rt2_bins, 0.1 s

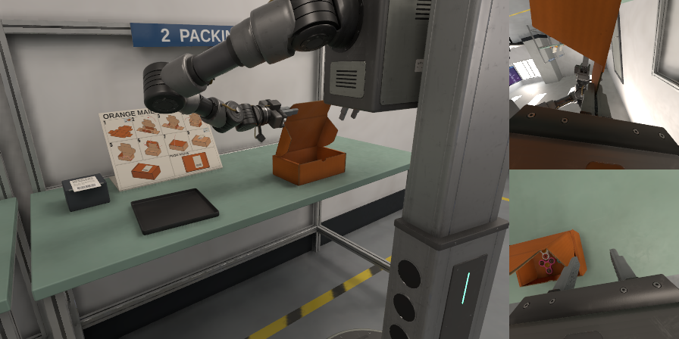R 504 -196 209, 39 8 -92, 18 -98 -1, 57. L 473 68 258, 18 -98 1, 89 17 43, 2. Base. Camera -543 632 434, 88 -35 -32, -38 -92 -3

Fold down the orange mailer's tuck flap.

0 130 132 130 126 134 147 105 123 127 125 133 103 128 255 128 128 128
